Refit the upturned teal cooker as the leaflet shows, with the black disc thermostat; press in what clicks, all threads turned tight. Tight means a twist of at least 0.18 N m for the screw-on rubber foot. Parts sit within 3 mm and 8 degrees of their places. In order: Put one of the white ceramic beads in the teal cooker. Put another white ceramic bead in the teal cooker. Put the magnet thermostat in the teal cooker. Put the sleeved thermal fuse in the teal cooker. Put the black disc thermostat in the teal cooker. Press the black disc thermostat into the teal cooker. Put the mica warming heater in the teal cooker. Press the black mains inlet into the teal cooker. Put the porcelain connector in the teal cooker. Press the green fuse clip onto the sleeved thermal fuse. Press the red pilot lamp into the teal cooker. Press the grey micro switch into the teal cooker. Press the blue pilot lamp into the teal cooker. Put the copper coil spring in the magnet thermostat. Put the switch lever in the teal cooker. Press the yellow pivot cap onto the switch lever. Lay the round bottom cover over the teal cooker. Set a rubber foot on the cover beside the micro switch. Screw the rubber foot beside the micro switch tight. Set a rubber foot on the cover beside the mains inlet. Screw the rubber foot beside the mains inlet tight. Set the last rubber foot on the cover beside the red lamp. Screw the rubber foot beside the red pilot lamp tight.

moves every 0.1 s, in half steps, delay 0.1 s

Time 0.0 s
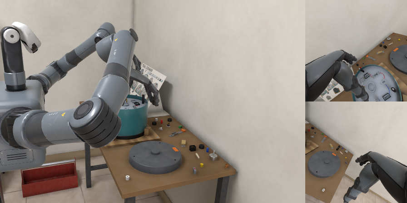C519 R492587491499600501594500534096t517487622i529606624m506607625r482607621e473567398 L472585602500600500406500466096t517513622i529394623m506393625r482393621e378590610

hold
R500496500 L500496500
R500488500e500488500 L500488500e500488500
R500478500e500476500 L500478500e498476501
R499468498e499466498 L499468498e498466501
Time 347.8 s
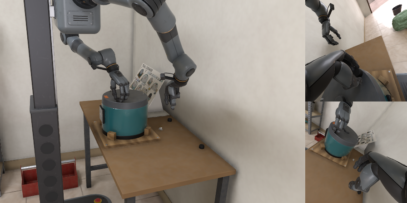C519 R525607546500600500480499598042t516518624i526576625m506576625r487540566e498498469 L463614583501600499423501564025t517473623i526430624m506434624r487460566e382550661

Lt500497500m500504500
Lm500499500
Lt500502500m500501500
Lt501496499i500503500m500503499
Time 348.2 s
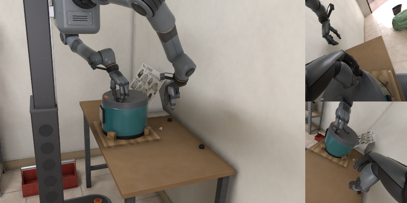C519 R525607546500600501480499598042t516518624i526576625m506576625r487540566e498498469 L463614582501600499423501564024t517472623i526430624m506434625r487460566e382551661

Lt501489497i500506499m500507498r500500497
Lt501488497
Li500505499m500507498r500500497
L500500500500516500500t501489498r500500497
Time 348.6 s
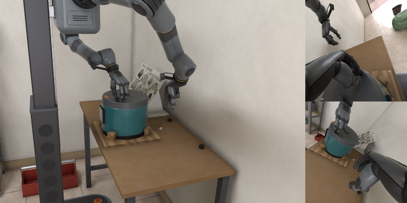C519 R525607546500600501480499598042t516518624i526576625m506576625r487540566e498498469 L463614583501600499423501564019t517470623i525432624m506436624r487460563e382551661

L501500497500556500500i500505499r500500497
L500500500501588502500t501489497r500500497
L501500502501598502500r500500497
L500500500499598503500t502488497m500507497
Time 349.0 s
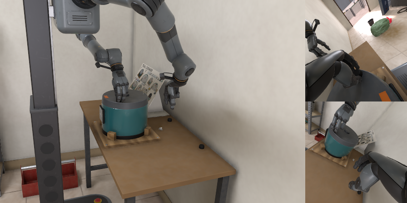C519 R525607546500600500480500598042t516518624i526576625m506576625r487540566e498498469 L463614582501600500469501595019t517470623i525432624m506436625r487460559e409541677

L500500500499600503500t502487496i500506498m500508496r500499498
L498500501501602502500t502485495i499507498m500509496e658428486
L498500501501602502500t502484495i499508498r500499499
L498500501499602503500m500510496r500499499
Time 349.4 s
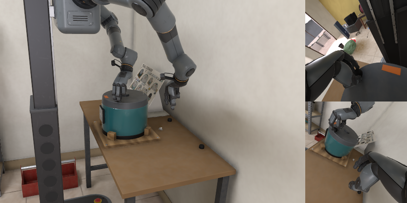C519 R525607545500600501480499598042t516518624i526576625m506576625r487540566e497498469 L463615583502600500544500590018t517469623i525432624m506436624r487459558e443525675

L498500501499602503500r500499499
L496500500501602502500r500499499
L497500502503602501500
L497500502503602501500
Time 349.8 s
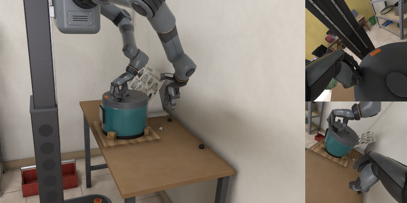C519 R525607545500600501480499598042t516518624i526576625m506576625r487540566e498498469 L463615582501600498594499533018t516469623i525432624m506436624r486457556e460523660

L497500502503602501500
L498500504503604501500e545488416
L498500504503602501500
L498500504503602498500
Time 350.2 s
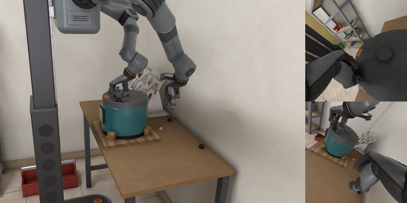C519 R525607545500600501480499598042t516518624i526576625m506576625r487540566e498498469 L462615582500600498590499457018t516470623i525433624m506436624r486457556e469520642

L499500503503602498500
L500500504502602499500
L500500504502602499500e521470444
L500500504502588499500e513480458
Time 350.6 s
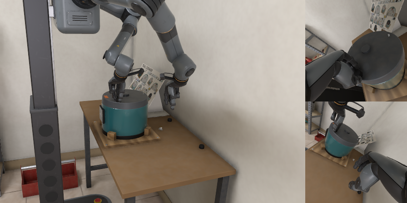C519 R525607545500600501479499598042t516518624i526576625m506576625r487540566e498498469 L462615582500600499534499406018t516471623i525434624m506437624r486457556e474515629

L502500503502550499500
hold
hold
Li500505499m500507497
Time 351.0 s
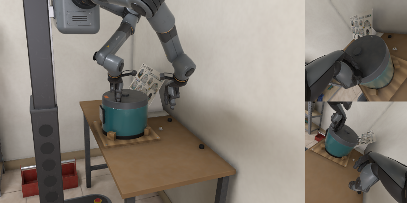C519 R525606545500600501479499598042t516518624i526576625m506576625r487540566e498498469 L462615582500600499512499401018t516471623i525435624m506438624r486457556e475514627

Lt502488497i500503499m500504498
Lt501497500i500501500m500501500
Lt500501500i500499500m500499500
Lt500501500i500498500m500498500
L502502499t501500500i500497500m500498500
Lt501500499m500498500
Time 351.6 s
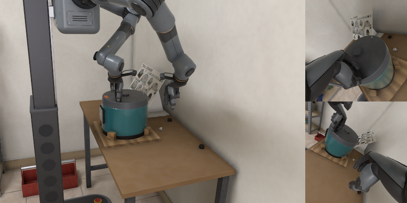C519 R525607546500600501479499598042t516518624i526576625m506576625r487540566e498498469 L462615583500600500512500401024t515475624i525433624m506436624r486457556e475514627

Li500501500
Lm500499500
Lt501498500
Lt501498500
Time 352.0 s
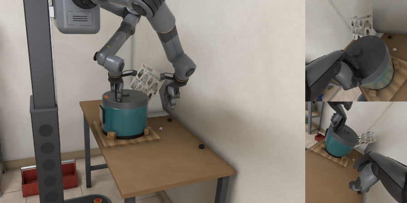C519 R525607546500600501479499598042t516518624i526576625m506576625r487540566e498498469 L462615583500600499512499401025t516476623i525433624m506435624r486457556e475514627

L499500498500488500500t501498500
L499500498499450498500
L500500500497414499500
L501500502498400501500
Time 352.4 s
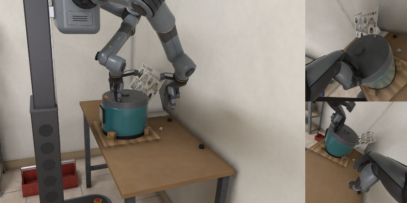C519 R525607546500600501480499598042t516518624i526576625m506576625r487540566e498498469 L462615582501600499538499407024t517474623i525434624m506434624r486457556e473518632

L502500503498398501500t500501500
L501500502498398501500
L500500500498400501500
L501500502500400500500
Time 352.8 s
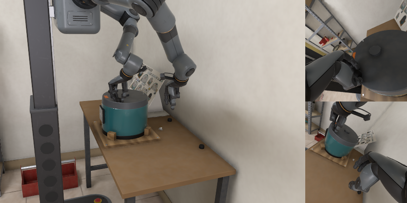C519 R525607546500600501480499598042t516518624i526576625m506576625r487540566e498498469 L462615583500600499592499461024t516475623i525434624m506434624r486457556e467523646

L501500502499400498500
L501500502497398499500
L499502503497398499500m500501499e441506579
L498502501499400498500
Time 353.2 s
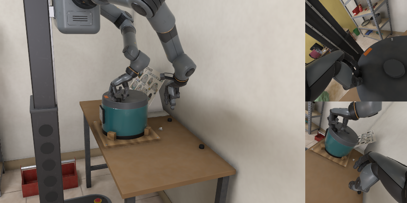C519 R525607546500600501480499598042t516518624i526576625m506576625r487540566e498498469 L462615583500600500593500537025t516475623i525433624m506433625r486457556e456526663

L500500500499398498500m500502499
L500500500499400498500
L501500502499400498500m500503499
L501500502499398498500e376540540
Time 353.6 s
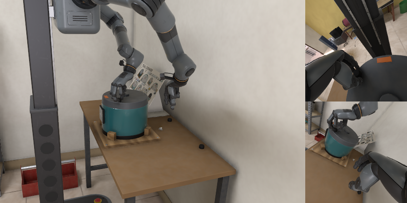C519 R525607546500600501480499598042t516518624i526576625m506576625r487540566e498498469 L462615583500600500540500592025t516475623i525433624m506433624r486457556e437529677

L500500500498400497500
L497502499498398497500m500503499
L497502499501398497500i500502499e319580448
L499500498501400497500i500503499m500503500
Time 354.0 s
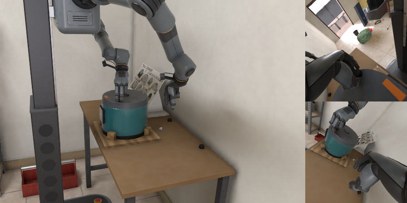C519 R525607546500600501480499598042t516518624i526576625m506576625r487540566e497498469 L462615582499600498473501596025t516475623i525432624m506434624r486457556e412539678

L499500498501410497500
L498500501503448498500
L499500503503484498500
hold
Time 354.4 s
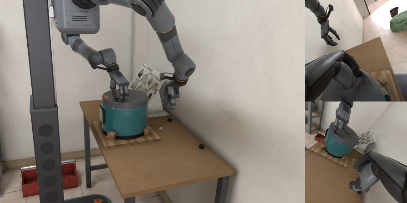C519 R524606545500600501479499598042t516518624i526576625m506576625r487540566e498498469 L462614582500600498423501564025t517475623i525433624m506434625r486457556e383550662

L500502504t500497501i500497501m500501500r500502510
Lt500496501
Lt500496500m500499500r500501508
Lt500495500
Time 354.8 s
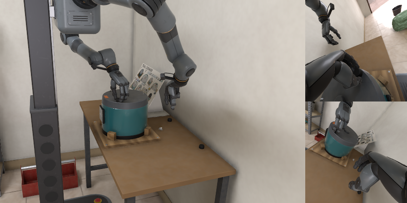C519 R525607546500600501480499598042t516518624i526576625m506576625r487540566e498498469 L463615583500600498423501564024t517473624i526430625m506434625r487460564e382551661

Lt501496499i500502500m500503499
Lt501489497i500506499m500507498r500500498
Lt502483494i499510498m500510497r500500497
Lt502482494r500500497
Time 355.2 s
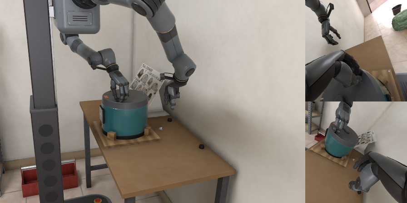C519 R525607546500600501479499598042t516518624i526576625m506576625r487540566e498498469 L462615583500600499423501564020t517469623i526431625m506435624r487459565e382551661

Lt502482494i499510498m500510497r500500497
Lt502486496i499508498m500508497r500500497
L501500497500512500500t502488497i499507499m500507498r500500497
L501500497500552500500i500506498r500500497
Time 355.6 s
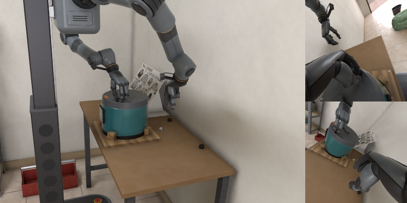C519 R525607546500600501479499598042t516518624i526576625m506576625r487540566e498498469 L462615583500600499423501564018t516469623i525432625m506436624r487459562e382551661

L501500497500586500500t502485495i499507498
L500500500501598502500t503483495m500507497r500499497
L500500500499598503500
L500500500499600503500t502482494i499509498m500509497
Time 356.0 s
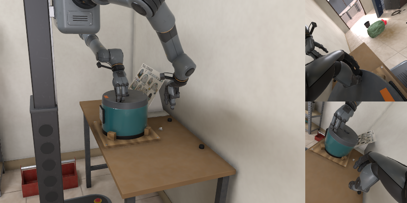C519 R525607546500600500480500598042t516518624i526576625m506576625r487540566e498498469 L463615583501600500477501597018t517469623i525432624m506436625r487459558e418537679

L497500499501600502500t502482494r500499499e660426489
L497500499501602502500
L496500500500602504500m500509496
L496500500500602504500
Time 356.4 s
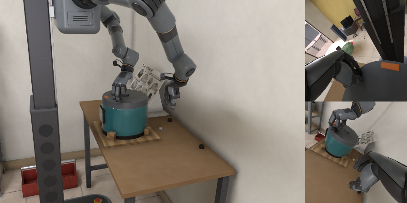C519 R525607545500600501480499598042t516518624i526576625m506576625r487540566e497498469 L463615583502600499551500586018t517469623i525432625m506436625r486458557e448524672

L497500502501602502500
L497500502501602502500
L495500503503602501500
L495500503503602501500
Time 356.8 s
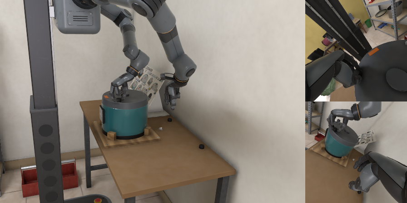C519 R525607545500600501480499598042t516518624i526576625m506576625r487540566e497498469 L463615582501600499597500525018t516469623i525432625m506436624r486458557e463523655

L498500504503602501500
L498500504502602499500e536484424
L498500504502602499500
L499500506502600499500
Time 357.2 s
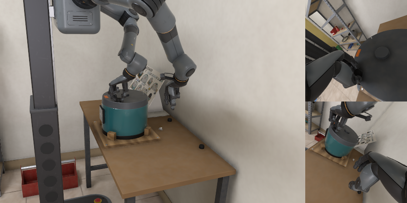C519 R525607545500600501480499598042t516518624i526576625m506576625r487540566e498498469 L462616582500600498587499450018t516470623i525433625m506436624r486458557e471520639

L499500506502602499500
L499500506502602499500
L500500504502592499500
L500500504501554497500e506492480
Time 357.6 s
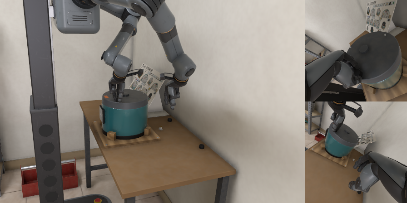C519 R525607545500600501480499598042t516518624i526576625m506576625r487540566e498498469 L462616582500600499536499407018t516470623i525434624m506437624r486458557e474516630

L500500504501518497500
hold
L502500503
Lt502486496i500504499m500504498
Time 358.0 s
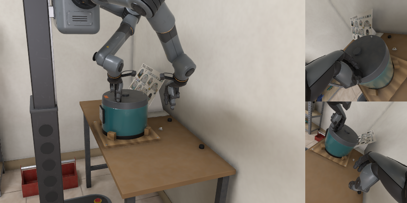C519 R525607545500600501479499598042t516518624i526576625m506576625r487540566e498498469 L462616582500600500512500401018t516471623i525434624m506438624r486458557e475515627

Lt501496499i500501500m500501500
Lt500501500i500499500m500499500
Lt500501500i500498500m500498500
Li500497500m500498500
Lt501500500i500497500m500497500
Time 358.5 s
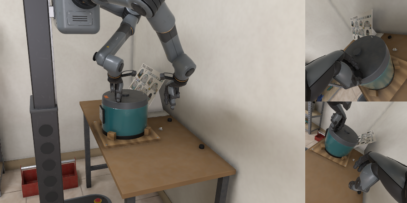C519 R525607546500600501479499598042t516518624i526576625m506576625r487540566e498498469 L462616583500600500512500401024t515475624i525433624m506436624r486458557e475515627

hold
Lt502499499i500501500m500498500
Li500501500
hold
L500500500498490501500
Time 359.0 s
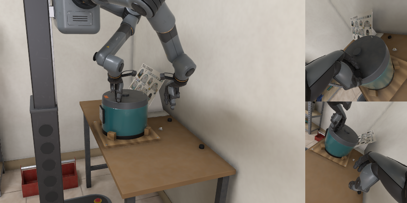C519 R525607546500600501479499598042t516518624i526576625m506576625r487540566e498498469 L462616583501600500512500401027t516476623i525432624m506433624r486458557e475515627

L500500500498452501500
L500500500497416499500
L500500500497400499500t500501500m500499500
L501500502498400501500m500498500r500501505
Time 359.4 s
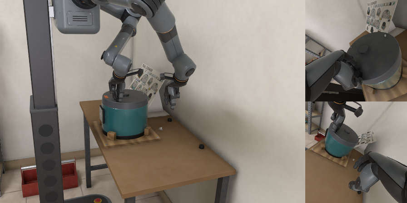C519 R525607546500600501480499598042t516518624i526576625m506576625r487540566e498498469 L462616582501600499561498421026t517475623i525432624m506433624r486458557e472520635

L501500502498400501500
L501500502498398501500t500500501i500499500r500501505
L501500502498398501500r500501505
L499500503500400500500r500501505e458510575
